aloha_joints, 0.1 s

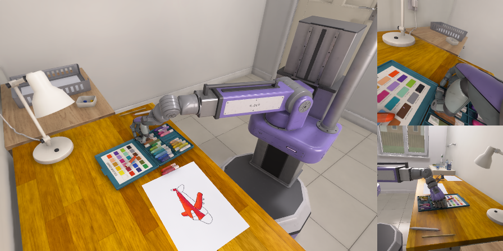R joints 27 94 45 -28 -62 79, 599 -355 11, 37 -1 -93, -4 -100 0, 2, tips 17 33 104, 18 64 105, 6 36 87, -9 31 78, -18 32 70. Torso joints 393. Camera 938 259 624, -57 -54 -62, -70 71 2
[0.477, 1.645, 0.045, -0.495, -1.085, 1.373, 0.02, 0.017, 0.033, 0.104, 0.018, 0.064, 0.105, 0.006, 0.036, 0.087, -0.009, 0.031, 0.078, -0.018, 0.032, 0.070, 0.393]

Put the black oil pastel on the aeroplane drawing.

[0.476, 1.642, 0.045, -0.496, -1.083, 1.376, 0.04, 0.017, 0.029, 0.103, 0.019, 0.060, 0.103, 0.006, 0.036, 0.085, -0.009, 0.031, 0.077, -0.017, 0.032, 0.069, 0.393]
